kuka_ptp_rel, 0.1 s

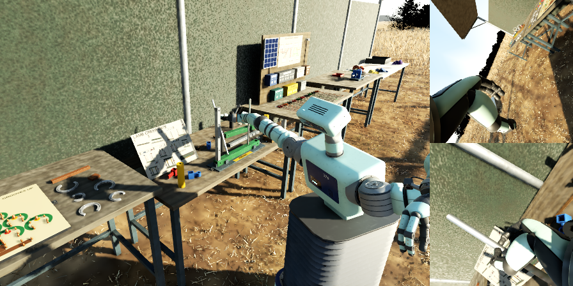R joints 30 101 -133 31 -29 -89 39, 286 -889 308, 95 13 28, 24 -88 -41, 2, tips 15 28 91, 16 46 92, 6 38 52. L joints 96 147 -48 120 120 -73 34, 375 499 465, 30 36 -88, -93 -8 -35, 49, tips 9 -9 104, 17 -70 105, 3 -70 106. Torso joints 124. Base. Camera 886 741 883, -31 -86 -41, -94 35 -2

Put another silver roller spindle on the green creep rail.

R: PTP_REL {A1 3.25, A2 2.63, A3 0.91, A4 4.94, A5 -2.39, A6 -0.18, A7 -4.20}
R: GRIP(0.2)
